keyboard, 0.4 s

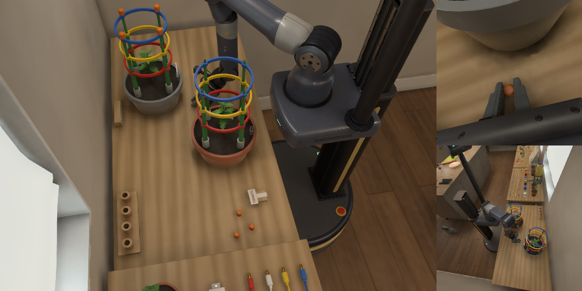R -108 1196 1020, -61 79 -2, -3 0 100, 17. Base. Camera 1213, -1 83 56, 100 1 0

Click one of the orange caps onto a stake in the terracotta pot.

> r35 x17
